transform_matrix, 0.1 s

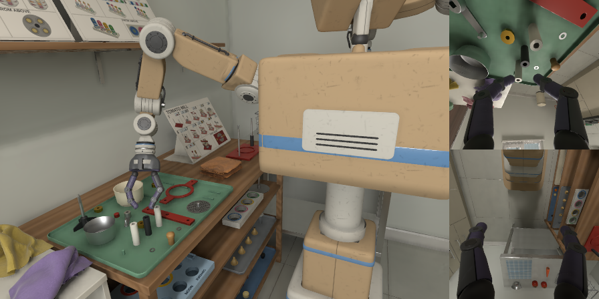R 283 14 329, 0 0 -100, 0 100 0, 126, tips 0 -74 146, 0 74 147. L -245 526 107, -40 -16 -90, 38 -93 -1, 32, tips 0 24 146, 0 -24 146. Base. Camera -769 -48 518, 83 46 -33, 47 -88 -5
right matrix: -1.000 0.000 -0.002 0.283 0.000 1.000 -0.002 0.014 0.002 -0.002 -1.000 0.329; gripper: 0.126; thumb: 0.000 -0.074 0.146; index: 0.000 0.074 0.147
left matrix: 0.835 0.379 -0.399 -0.245 0.345 -0.925 -0.158 0.526 -0.429 -0.006 -0.903 0.107; gripper: 0.032; thumb: 0.000 0.024 0.146; index: 0.000 -0.024 0.146
base: 0.000 0.000 0.000

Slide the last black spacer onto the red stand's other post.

left matrix: 0.834 0.384 -0.397 -0.245 0.347 -0.924 -0.164 0.526 -0.429 -0.001 -0.903 0.103
